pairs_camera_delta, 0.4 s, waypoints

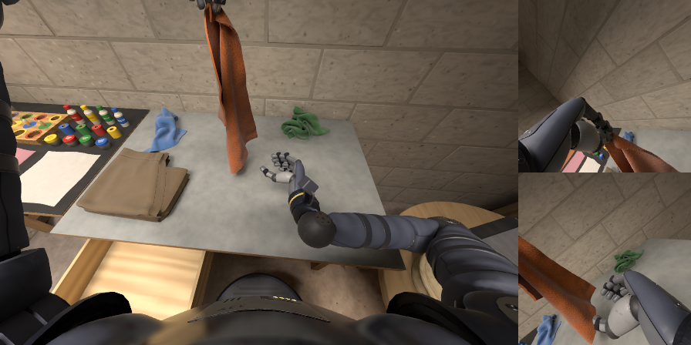R 32 -26 500, -75 -33 57, 63 -62 46, 38, tips 15 20 124, 21 73 125, 4 73 125, -12 74 122, -28 76 109. L -81 -316 318, -28 19 94, 49 87 -3, 0, tips 14 -40 125, 21 -51 126, 7 -54 127, -12 -47 122, -28 -49 109. Base. Head 0 53. Camera 1365, 0 -61 -80

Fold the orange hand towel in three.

R: position x=-70 y=-29 z=-34 rotation rx=+0.4 ry=+7.9 rz=+11.6 grip=+1 thumb thumb_x=+0 thumb_y=+0 thumb_z=+0 index index_x=+0 index_y=+0 index_z=+0 middle middle_x=+0 middle_y=+0 middle_z=+0 ring ring_x=+0 ring_y=+0 ring_z=+0 little little_x=+0 little_y=+0 little_z=+0 | L: position x=+0 y=+0 z=+0 rotation rx=+0.0 ry=+0.0 rz=-0.1 thumb thumb_x=+5 thumb_y=-35 thumb_z=-18 index index_x=-3 index_y=+21 index_z=-10 middle middle_x=-2 middle_y=+14 middle_z=-7 ring ring_x=+0 ring_y=-1 ring_z=+0 little little_x=+0 little_y=+0 little_z=+0 | head pan=-0.1 tilt=+0.0
